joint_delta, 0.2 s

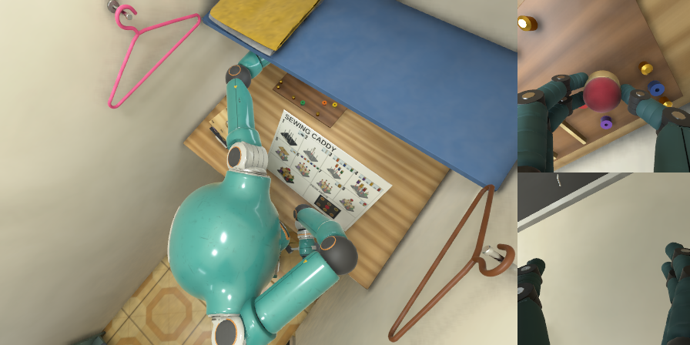R joints 136 -11 -124 101 131 -114 39, 266 -113 109, 17 -99 -1, 35 7 -93, 126, tips 0 -75 146, 12 74 147, -12 74 147. L joints -29 75 54 73 -96 92 69, 190 758 61, 1 1 -100, -27 96 0, 31, tips 0 24 145, 12 -24 147, -12 -24 146. Torso joints 414. Base. Camera 203 -22 1073, -15 28 -95, 99 10 -13

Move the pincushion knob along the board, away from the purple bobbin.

R500500500500500500499500 L460452530589495500496485t500482494i500516495m500514496 B500500500
